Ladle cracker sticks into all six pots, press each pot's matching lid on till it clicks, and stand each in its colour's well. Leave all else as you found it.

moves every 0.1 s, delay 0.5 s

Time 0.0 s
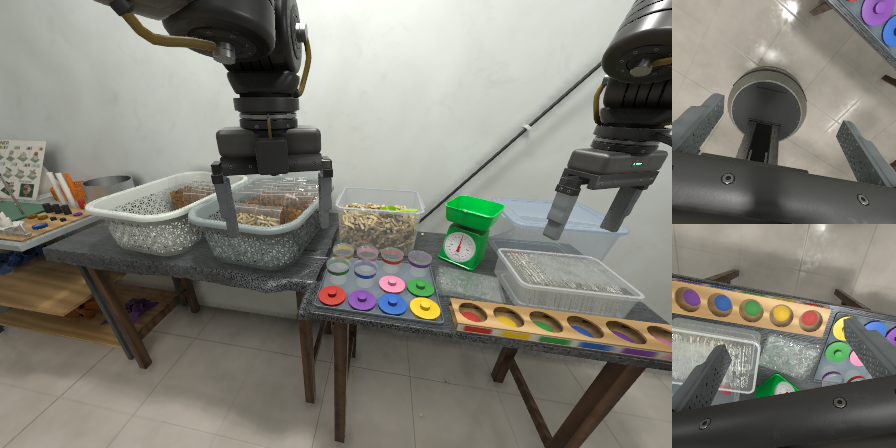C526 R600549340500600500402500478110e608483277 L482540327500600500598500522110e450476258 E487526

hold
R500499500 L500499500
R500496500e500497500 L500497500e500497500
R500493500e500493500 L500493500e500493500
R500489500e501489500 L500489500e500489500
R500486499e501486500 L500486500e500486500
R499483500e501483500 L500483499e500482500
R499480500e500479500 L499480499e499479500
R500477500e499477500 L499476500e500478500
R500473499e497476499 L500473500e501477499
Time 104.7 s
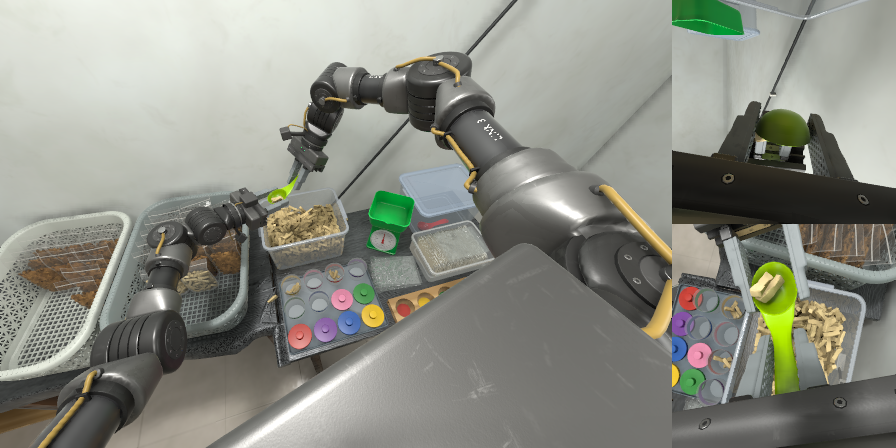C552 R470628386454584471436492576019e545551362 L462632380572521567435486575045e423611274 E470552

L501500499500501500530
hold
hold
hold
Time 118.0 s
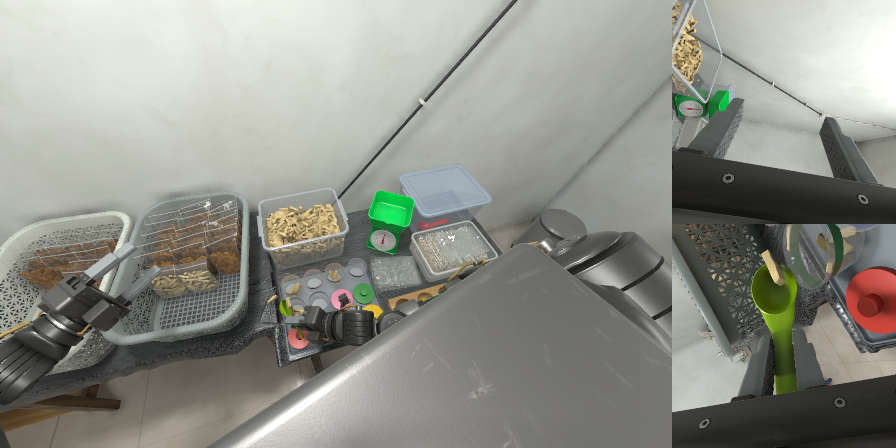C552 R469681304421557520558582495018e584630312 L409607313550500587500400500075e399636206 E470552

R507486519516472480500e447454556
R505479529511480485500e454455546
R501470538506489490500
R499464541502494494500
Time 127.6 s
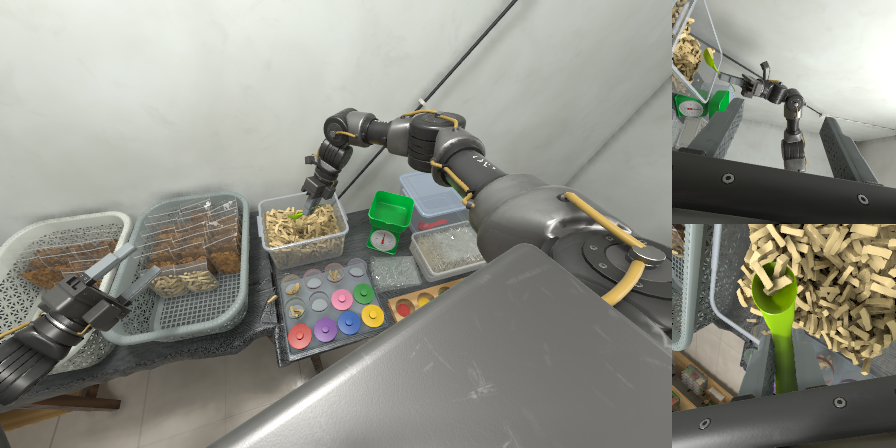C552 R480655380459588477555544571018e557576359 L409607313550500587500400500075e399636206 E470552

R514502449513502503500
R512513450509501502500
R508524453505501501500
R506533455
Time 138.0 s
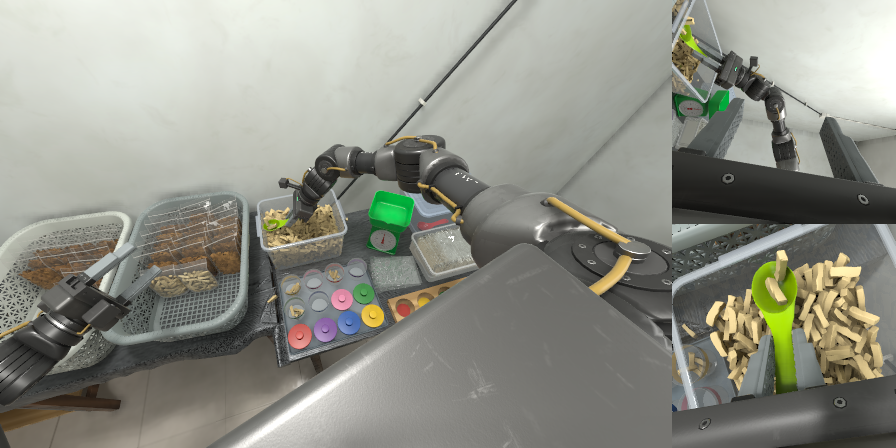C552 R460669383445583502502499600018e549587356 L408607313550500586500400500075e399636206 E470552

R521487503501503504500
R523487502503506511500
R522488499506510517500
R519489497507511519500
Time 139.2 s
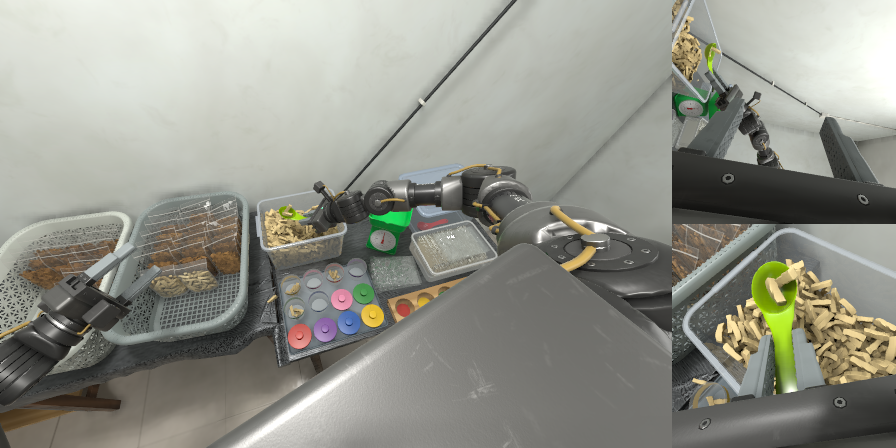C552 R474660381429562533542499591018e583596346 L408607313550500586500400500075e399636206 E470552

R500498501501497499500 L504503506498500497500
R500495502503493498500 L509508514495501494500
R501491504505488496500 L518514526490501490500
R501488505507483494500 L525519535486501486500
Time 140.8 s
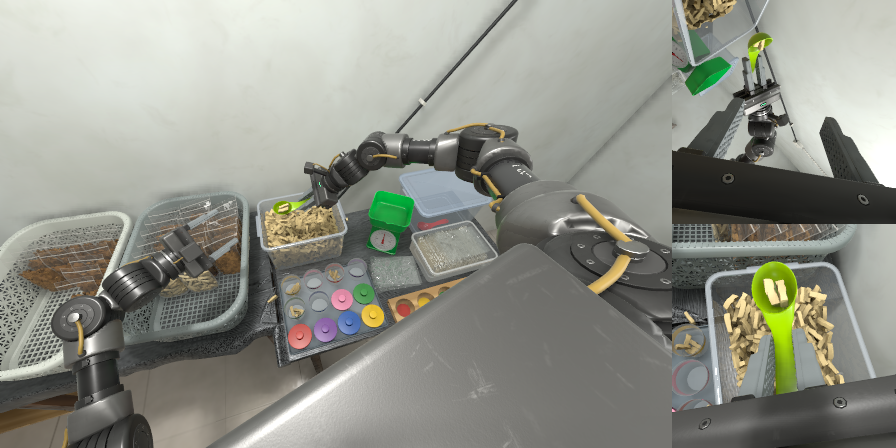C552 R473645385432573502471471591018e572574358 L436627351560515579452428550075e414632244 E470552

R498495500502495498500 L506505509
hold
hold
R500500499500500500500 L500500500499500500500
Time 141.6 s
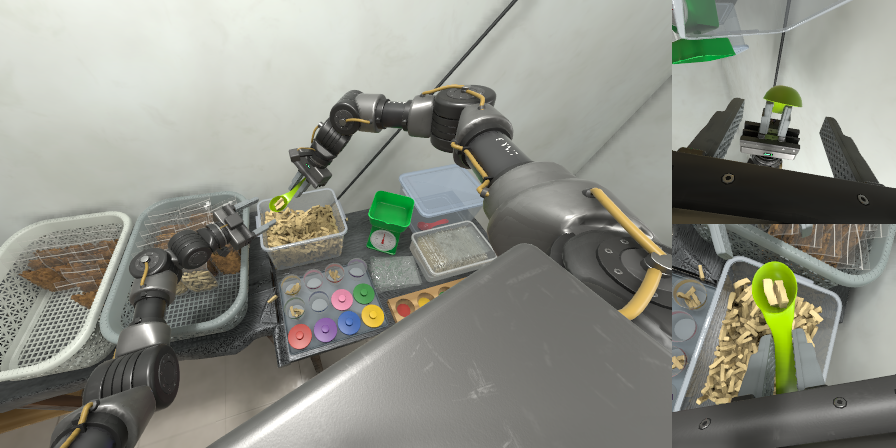C552 R469636387444582491437465569018e560563362 L450638371567518572437462568075e419622262 E470552

L509501509
L513503514501499501500
L516504517
L517504518501500501500
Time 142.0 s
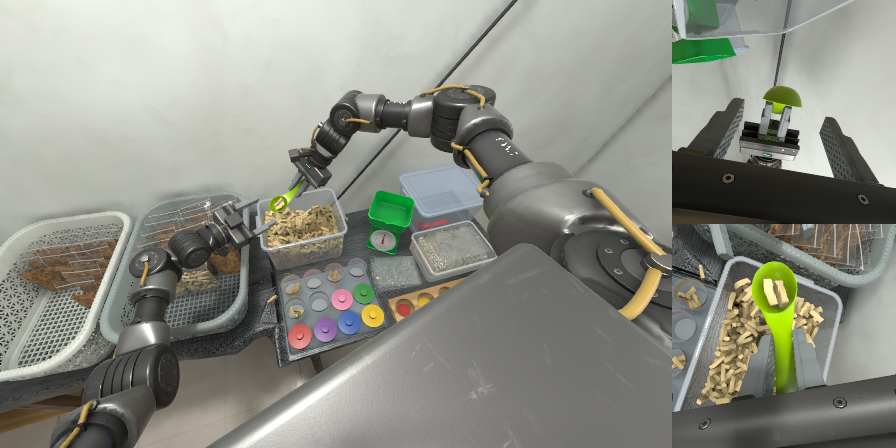C552 R469637387444582491437465569018e560563362 L451638371567518572437463568075e419621262 E470552

L514503516501500501500
L511503512
L507502507
hold
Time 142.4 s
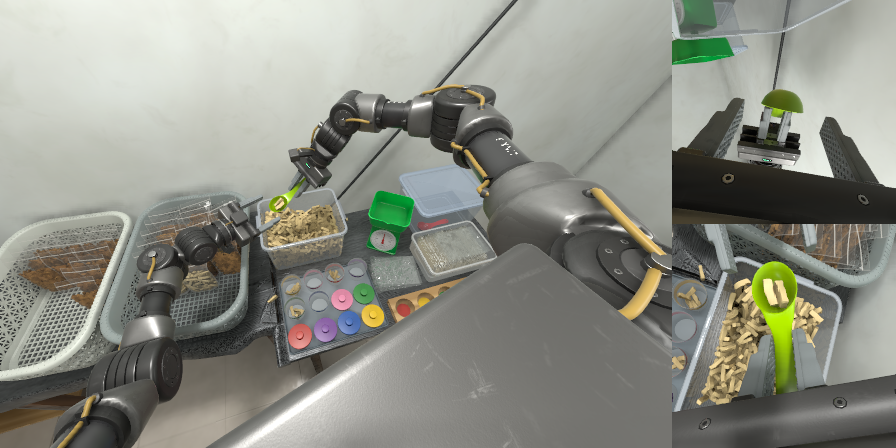C552 R469636387444582491437465569018e560563362 L455639376567518572437462567075e422618267 E470552

hold
hold
L500500500500500500495
hold
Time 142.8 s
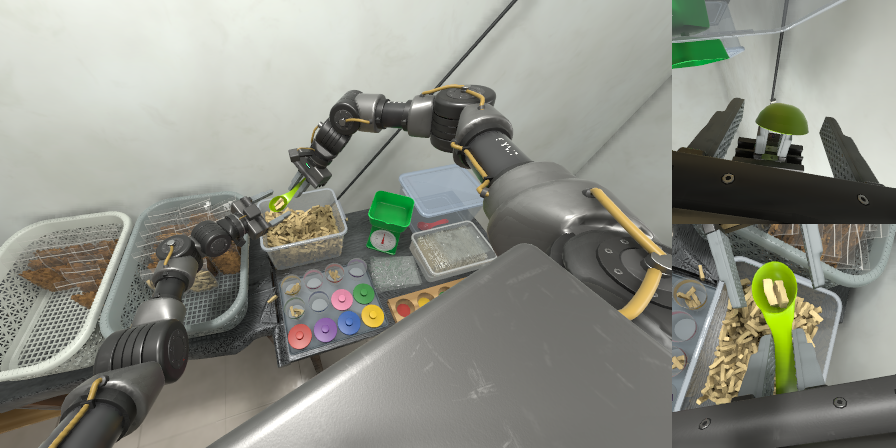C552 R469637387444582491437465569018e559563362 L460641381566518573437460567075e424613272 E470552

hold
L500500499500500500495
L500500499500500500495
L500500499500500500495
L500500500500500500495
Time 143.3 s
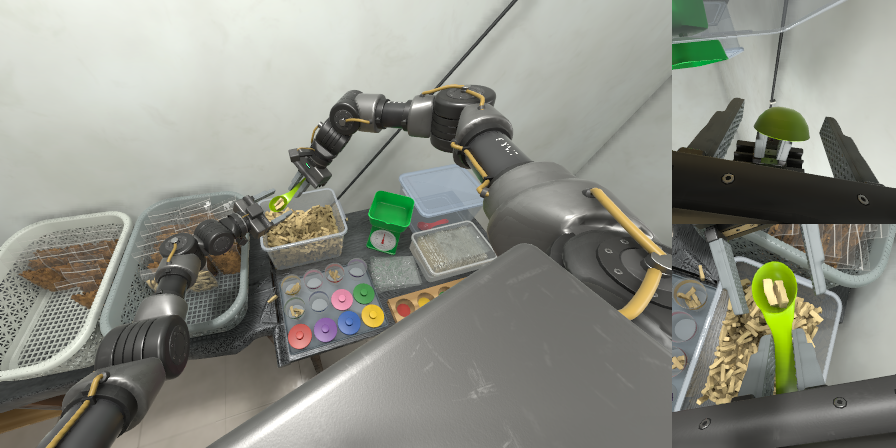C552 R469636387444582491437465569018e560563362 L460641382566518573437460567075e424613273 E470552

L500500500500500500495
L500499500500500500495
L500499500500500500495
L500500500500500500495
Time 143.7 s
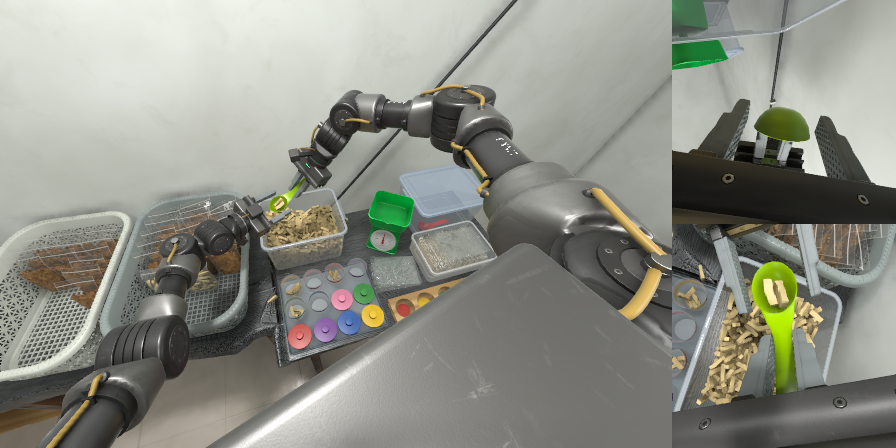C552 R469636387444582491437465569018e560563362 L461641382566518573437460567062e424613273 E470552

L500500500501500500495
L500500499500500500495
L500500499500500500495
L499499500500500500495
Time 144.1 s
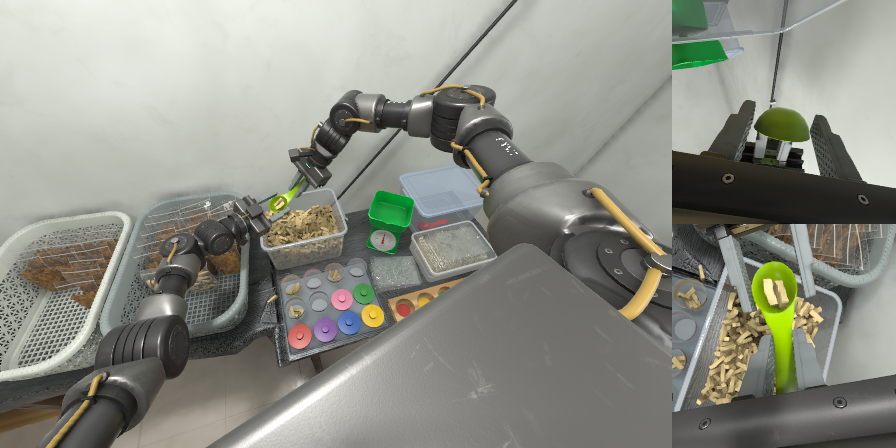C552 R469636387444582491437465569018e560563362 L461641382566518573437460567052e424613273 E470552

hold
hold
hold
R501500499500499500510
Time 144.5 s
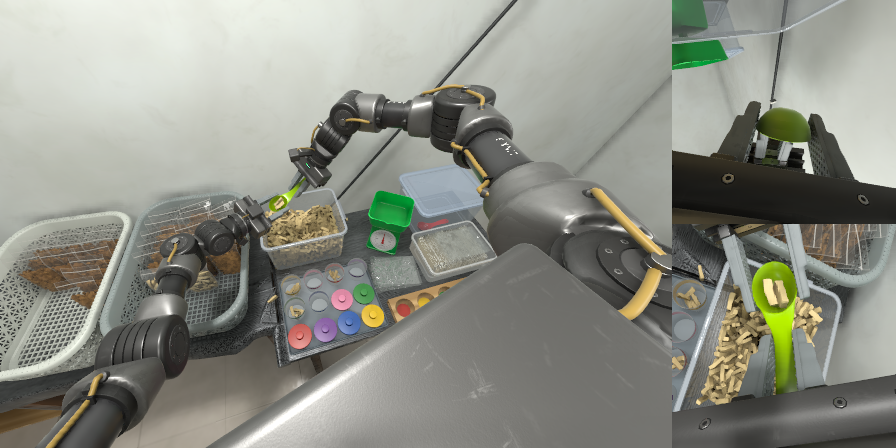C552 R469636387444582491437465569018e560563362 L461641382566518573437460567045e424613273 E470552

R501500499500499500509
hold
hold
R499501500
R498502500500499502500
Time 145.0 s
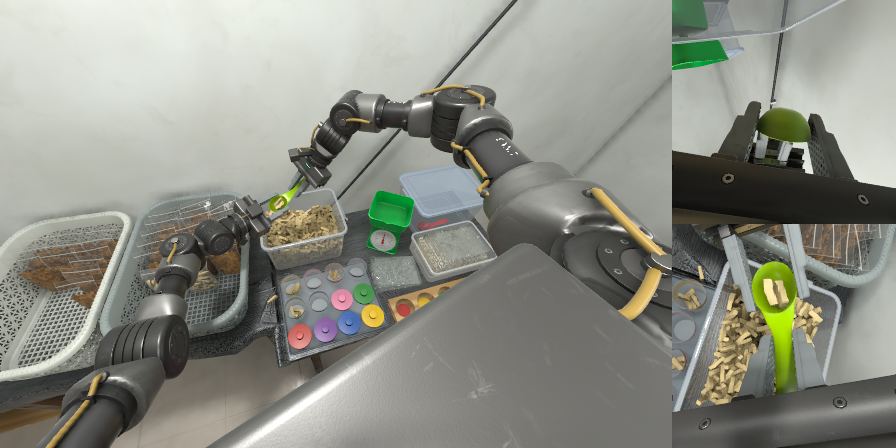C552 R469636387443582491437465569018e560563362 L461641382566518573438460567045e424613273 E470552

R497504500501498504500
R498504501501498505500
R499503501501498504500
hold
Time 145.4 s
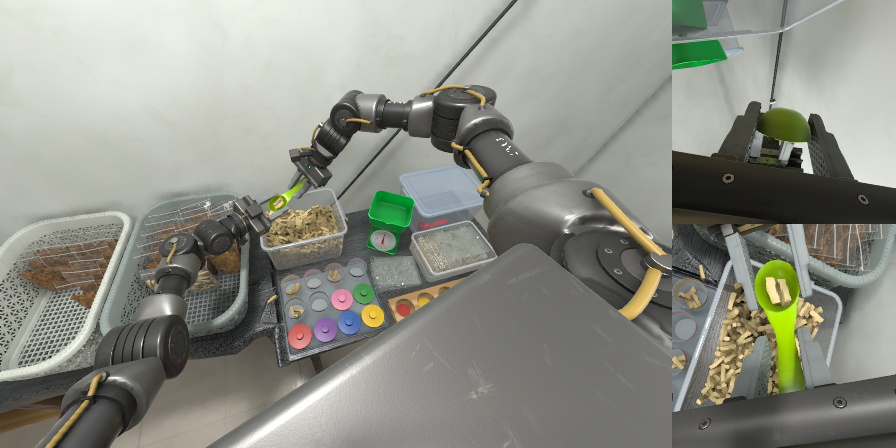C552 R469637387443582490437465569027e560563362 L460640382566518573437460567045e424613273 E470552

hold
L500500499
hold
R500500499500500500492
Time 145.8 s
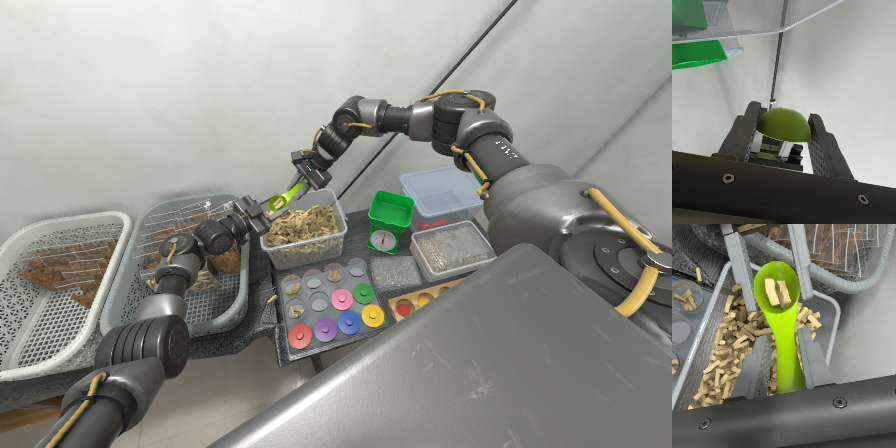C552 R468638387439579490437460567027e561565361 L460641382566518573437460567045e424613273 E470552

hold
hold
R500500500499500500492
L499500500500499500500
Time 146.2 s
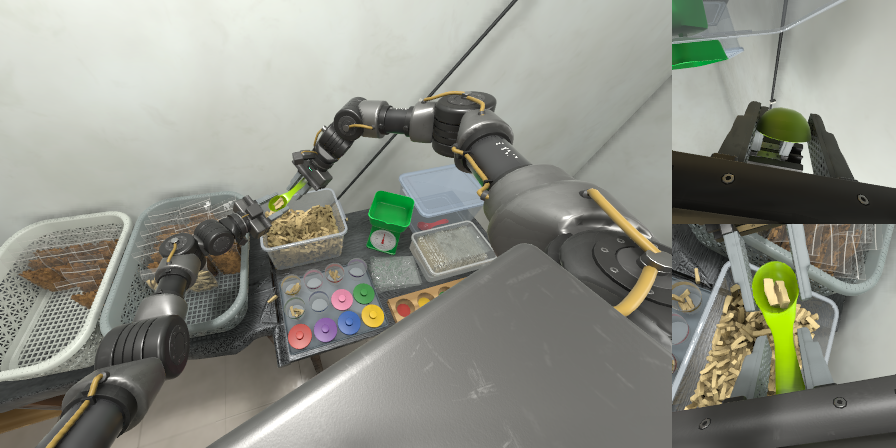C552 R468638387439578489437460566027e561566361 L460641382566518573437460567045e424613273 E470552

R500500499500500500492
hold
hold
L500499501
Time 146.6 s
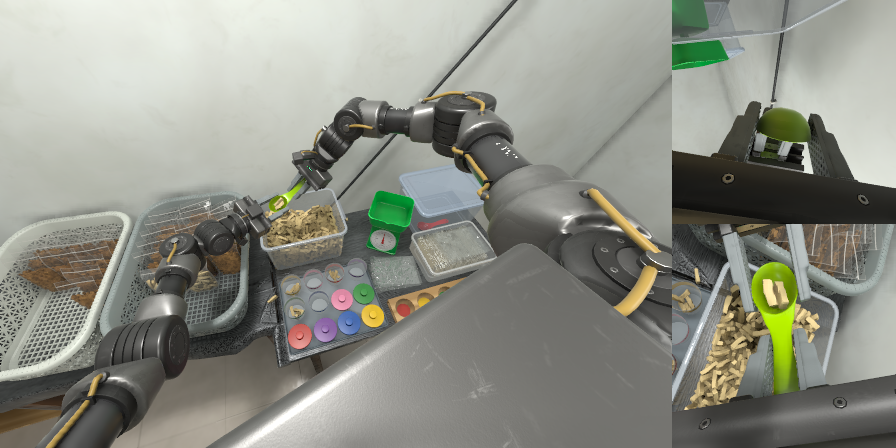C552 R468638387439578489437460567019e561566361 L461641382567518572438460567045e424613273 E470552

R500500500
hold
hold
L500500500500499500530
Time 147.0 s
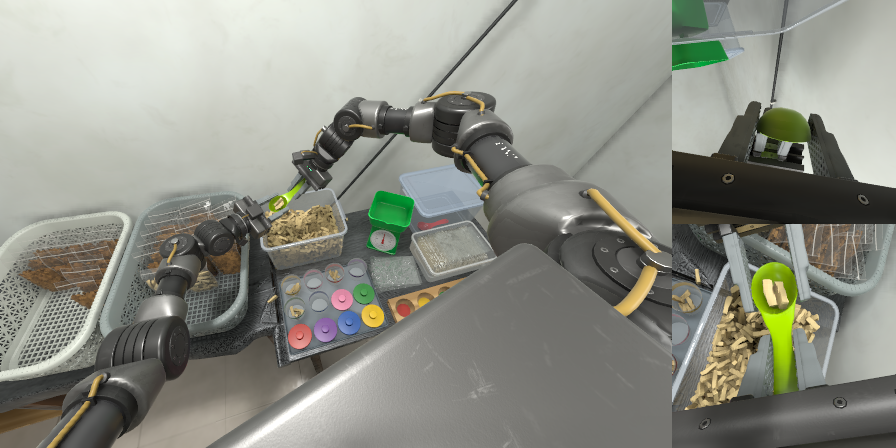C552 R468638387439578489437460567019e561566361 L461641382566518573438460567045e424613272 E470552

hold
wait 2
L500500500500500500500
hold
L498499498
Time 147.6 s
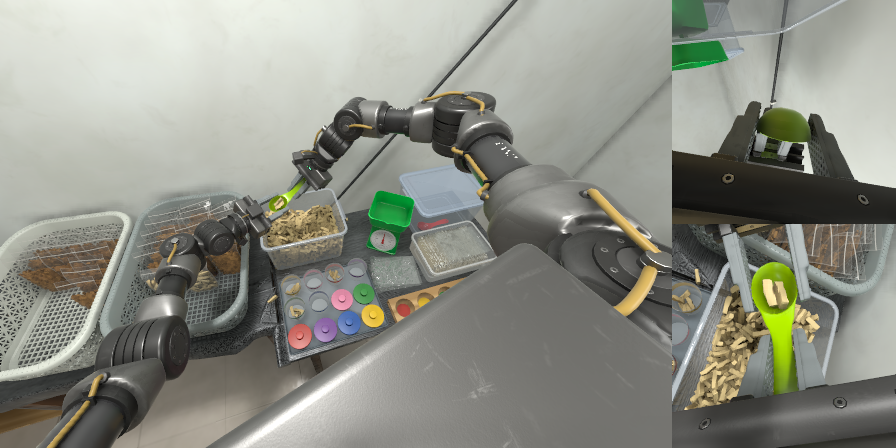C552 R468638387439578489437460566019e561566361 L461641382566518573437460567045e424614272 E470552

L494498493
L487496486
L479494477501500501500
R505502500500502496500 L473491469504500503500
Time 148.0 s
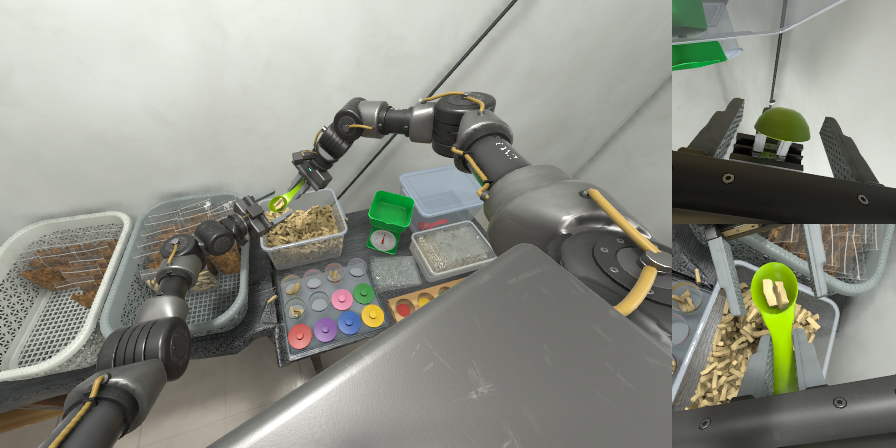C552 R468638387439578489437460567019e561566361 L461641382566518573437460567075e424613272 E470552

R516507501499506490500 L471486464507500507500
R528513502498511482500 L471483461511499511500
R538518503498515475500 L471480460514499514500
R543521503497517471500 L471479459516499516500
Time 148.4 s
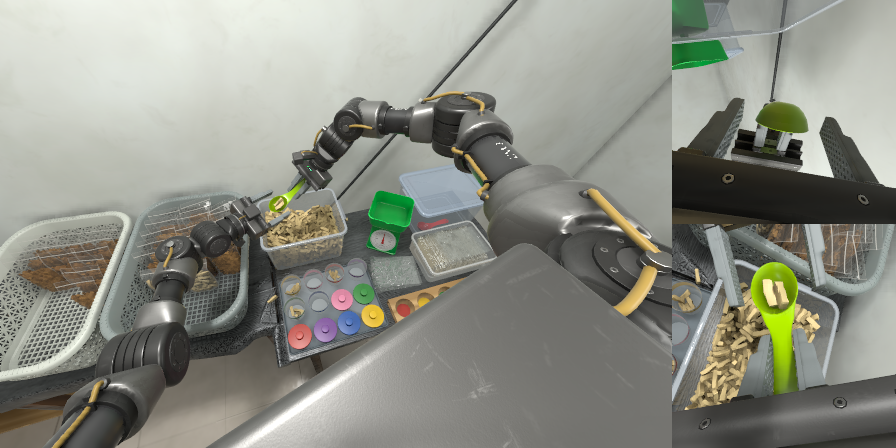C552 R468638387439578489437460567019e561566361 L457640378566518573437460567075e422619266 E470552

R544522505497518469500 L469478459517499517500
R538526505498516471500 L470479459517499516500
R529531503499512476500 L469478459517499516500
R518540501500508483500 L470478458517499517500
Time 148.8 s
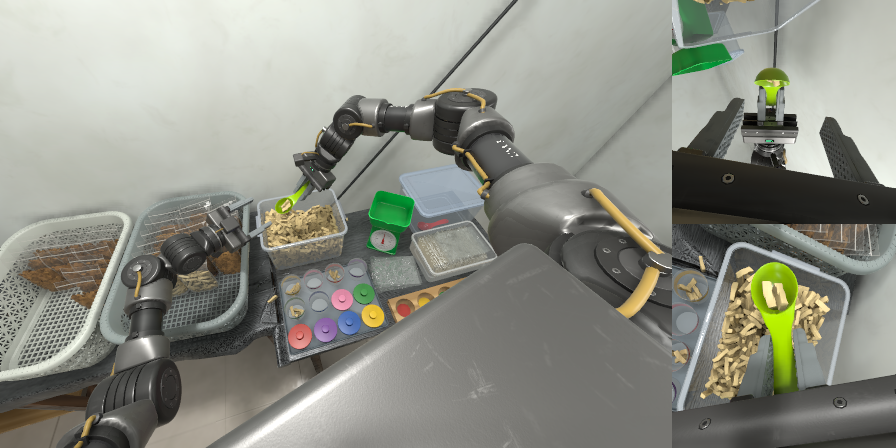C552 R478643388456590494440475576019e559563362 L444633362562517576444442559075e418629251 E470552

R508547500501504490500 L470477459517498517500
R501549499502501495500 L471477459517498517500
R495544497502500498500 L471477459517499517500
R491536495 L471478460516499516500
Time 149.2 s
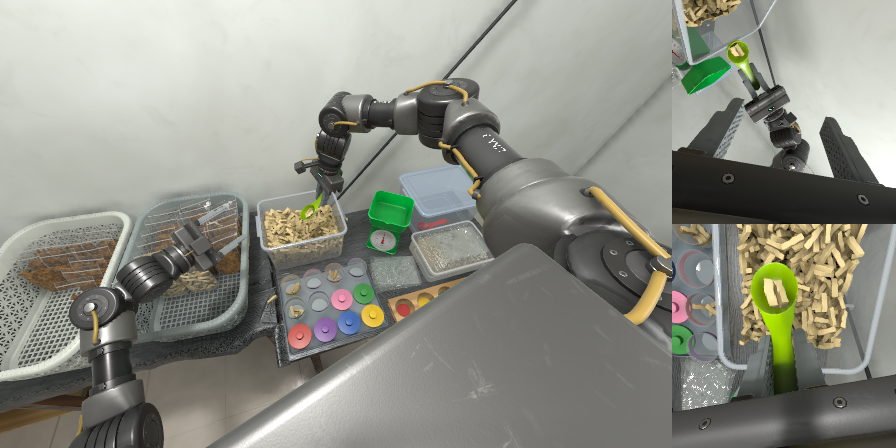C552 R492652390488599497451497587019e547562362 L433625347557514581457421544075e412635235 E470552

R488531494 L471478460516499516500
R487526494500500501500 L477482467514499513500
R487524493499500502500 L483487476510500509500
R487521493497500507500 L491492488506500505500
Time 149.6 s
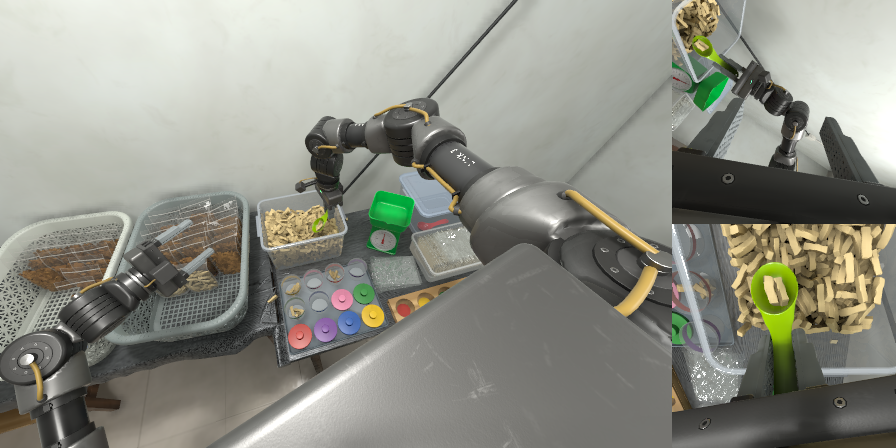C552 R495670390501600498456503590019e536573358 L421616330552508585477406523075e405637219 E470552

R485516492494499513500 L496497496
R485510492491500518500
R485505492489500521500
R486500493489500521500 L500499500
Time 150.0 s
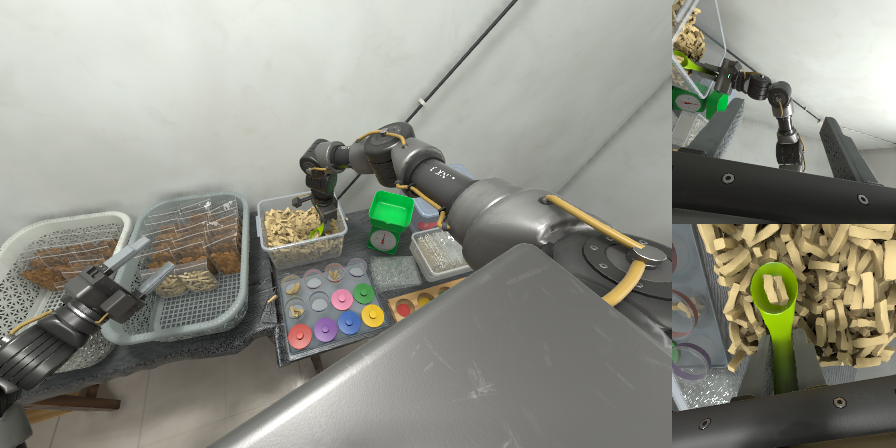C552 R490682388501600498456502590019e528581354 L411608316550502587497400504075e400636207 E470552

R486493493491499519500
R490486494493500515500
R494478496494500512500
R494473499495500509500
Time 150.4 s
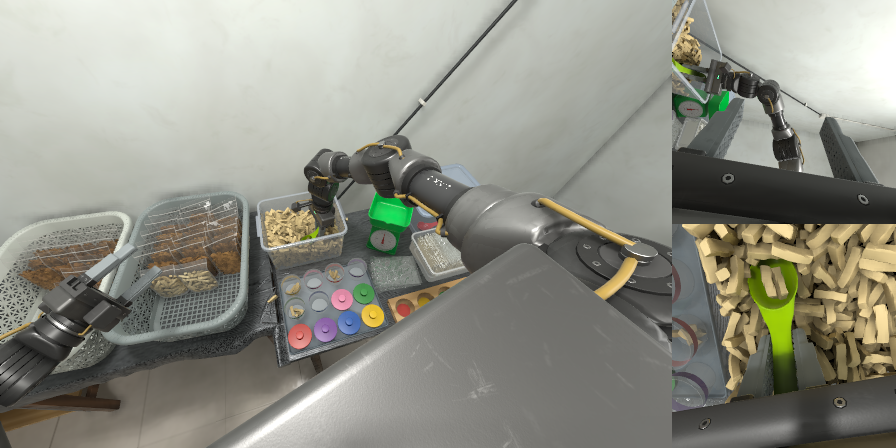C552 R485687385483598489456502590019e533586353 L409607313550500587500400500075e399636205 E470552

R488473501497499507500
R480477503498498504500
R471483505498497502500
R466485507499497501500
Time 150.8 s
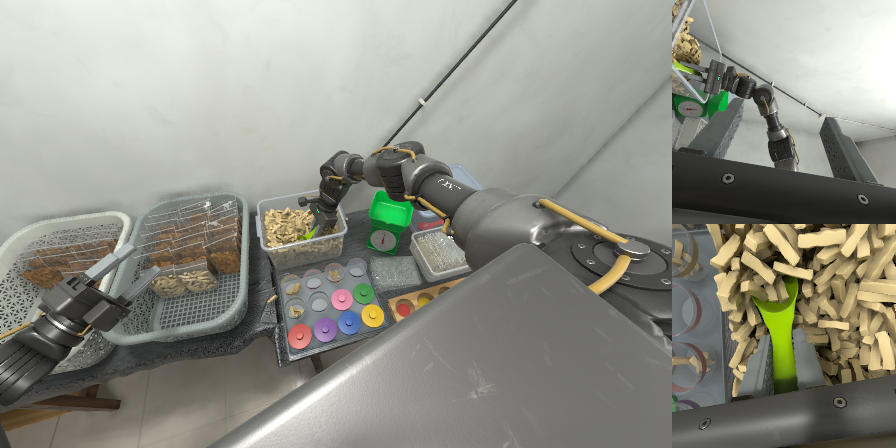C552 R480684382461589479456502590019e541587355 L409607313550500587500400500075e400636206 E470552

R465487507499498501500e453493489
R471490505500499501500e462497488
R478495501500499501500e471502488
R487501497500503501500e493503496
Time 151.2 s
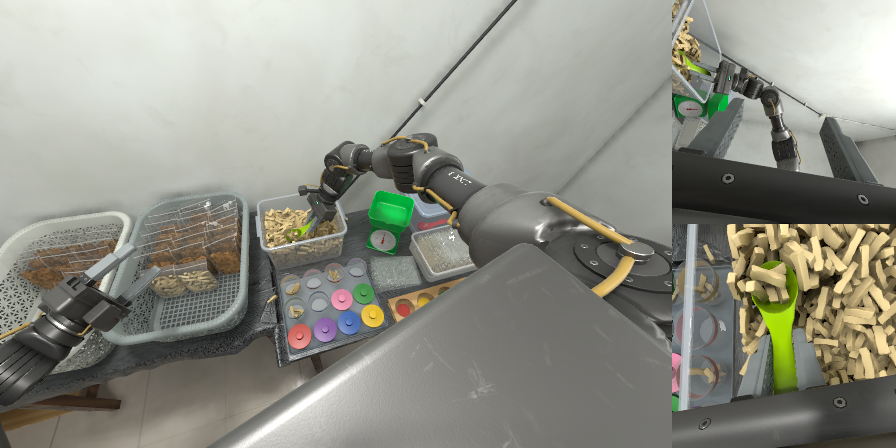C552 R473674384454584473453502588019e535583355 L409607313550500587500400500075e399636206 E470552

R494504494500509501500e521502508
R499504493500516500500e546504515
R501502492500520500500
R501500490500522500500
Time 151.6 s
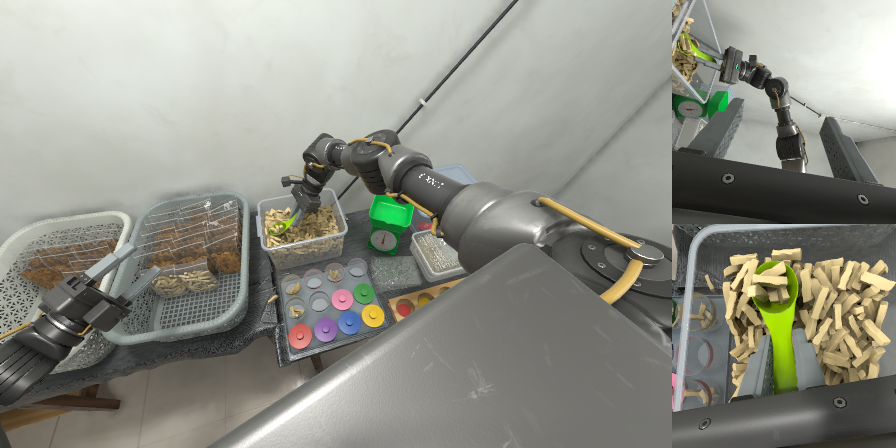C552 R462669386453584471451502587019e520581351 L409607313550500587500400500075e400636206 E470552

R501500489500523501500
R500501489500523501500
R499501489500523501500
R499500490500522500500
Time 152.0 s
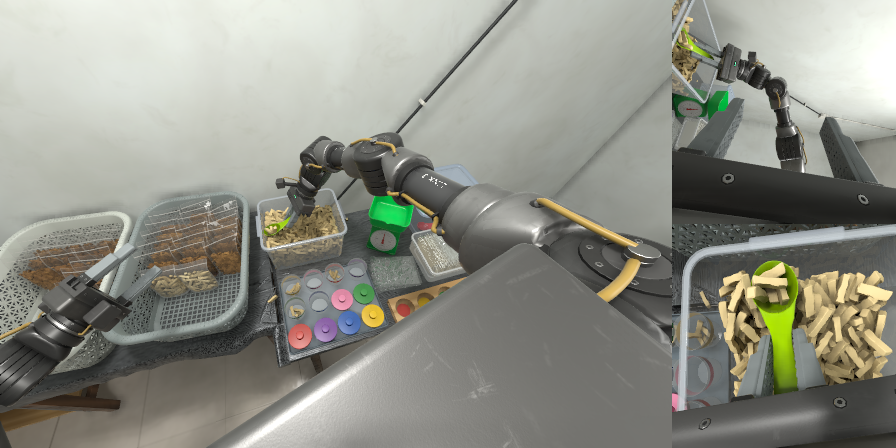C552 R460671383450584479465503594019e534583355 L409607313550500587500400500075e399636206 E470552

R501499492500519500500
R508496496500514500500
R517490501499508500500
R524484505493507499500
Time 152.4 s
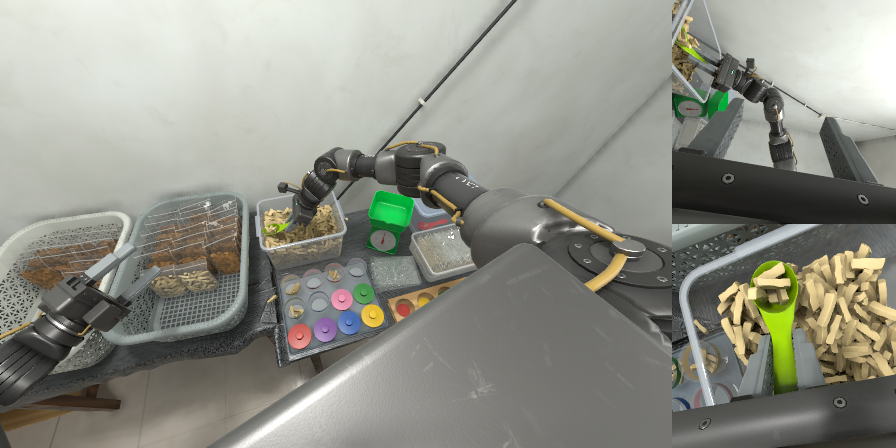C552 R460671379445584496497502600019e550590355 L409607313550500587500400500075e399636206 E470552

R525481506483510496500
R523480506474514494500
R520479507468518492500
R517480506468518492500
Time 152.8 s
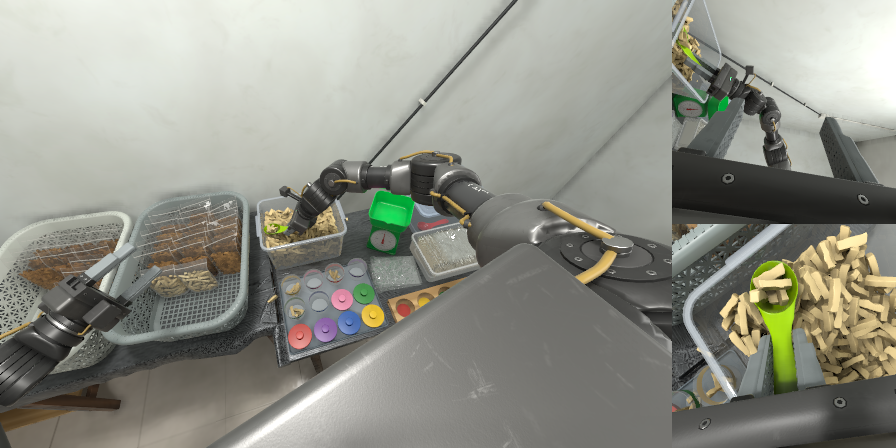C552 R463669377446584510522502598019e558592354 L409607313550500587500400500075e400636206 E470552

R515483505472515493500
R510488503481510495500
hold
R501498500497501499500
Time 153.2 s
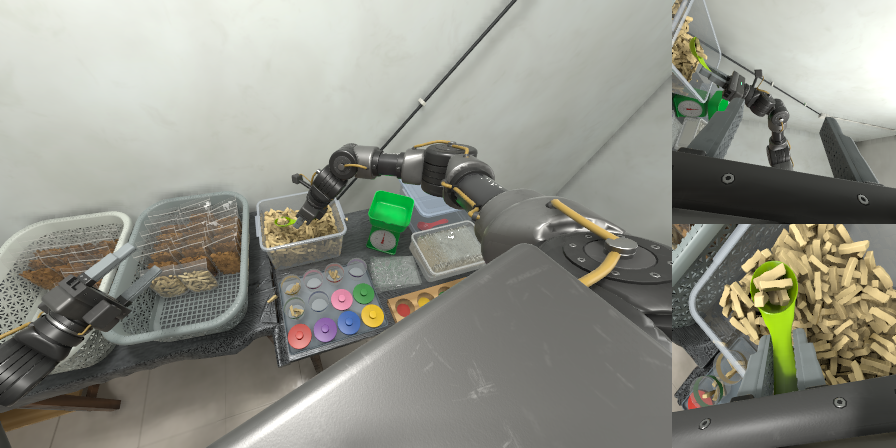C552 R472662379451587496537525590019e558585357 L409607313550500587500400500075e399636206 E470552

hold
hold
hold
hold
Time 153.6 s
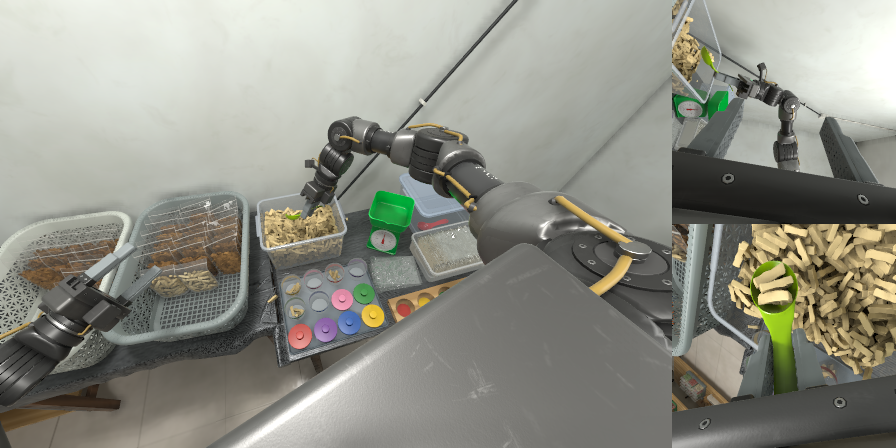C552 R477656381455586476555548568019e552580358 L409607313550500587500400500075e399636206 E470552

hold
R500500498501500500500
R503499491503500500500
R507499482506501501500
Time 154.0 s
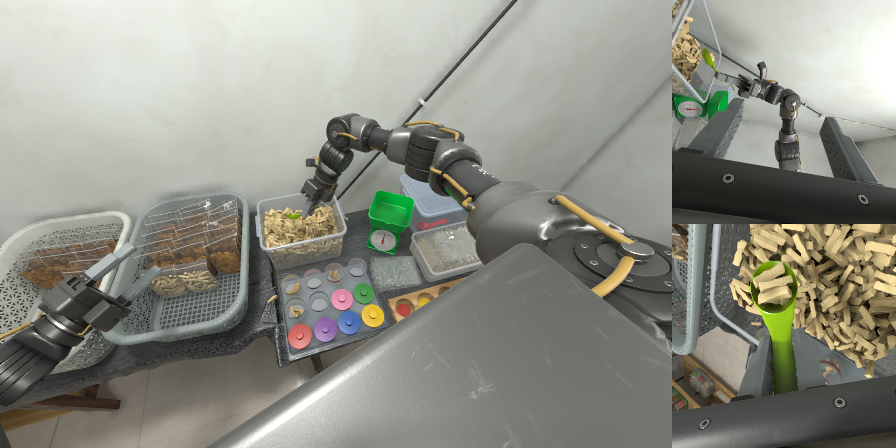C552 R477656381456586475556549568019e551580358 L409607313550500587500400500075e400636206 E470552

R514498468510502501500
R518497458513502502500e555520487
R520496452515502502500
R519496450516502502500
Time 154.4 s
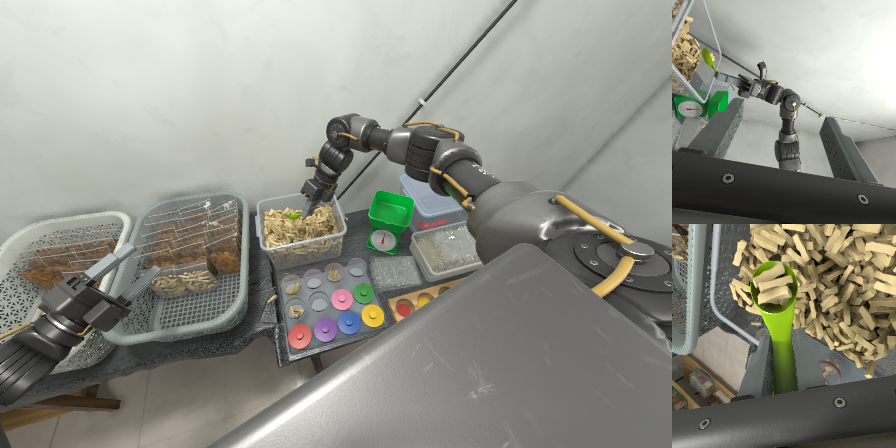C552 R477656380456587476556547568019e553581358 L409607313550500587500400500075e400636206 E470552

R517497449515502502500
R516502449513501502500
R513513451509501501500
R509524453505501501500
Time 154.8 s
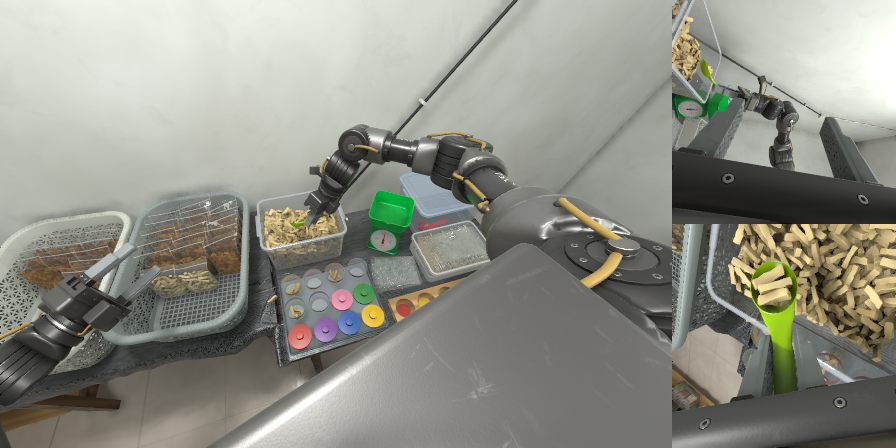C552 R484655365454589493557535574019e573587354 L409607313550500587500400500075e399636206 E470552

R506533454502500501500
R504536456
R504537455
R504537455
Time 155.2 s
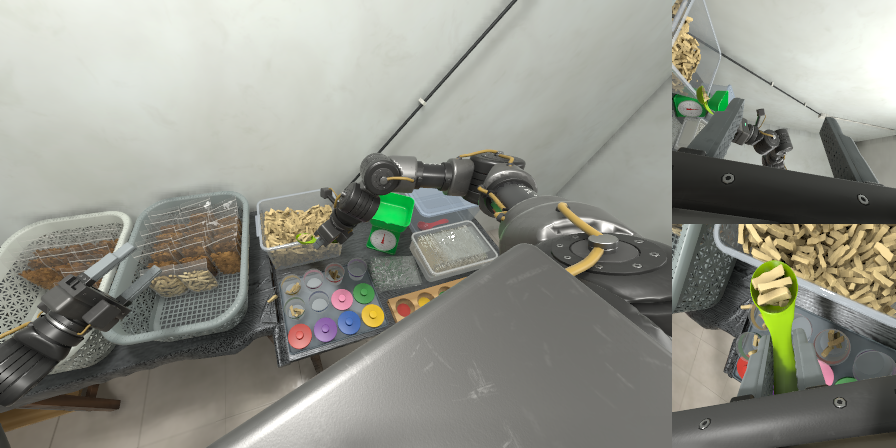C552 R491656345452587511559522578019e585593348 L409607313550500587500400500075e399636206 E470552

R503534458498503503500
R502531462495508506500
R498522471490518512500
R493513481484528519500
